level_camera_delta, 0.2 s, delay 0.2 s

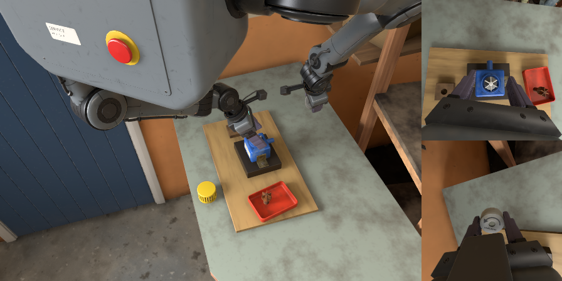R 261 840 884, 14 89 43, 24 39 -89, 50. L 76 870 773, 49 87 5, 10 0 -99, 68. Base. Camera 998, -7 75 66, 100 9 0

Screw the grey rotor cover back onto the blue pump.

R500500500500500500489 L500495500500500500505 B500500500
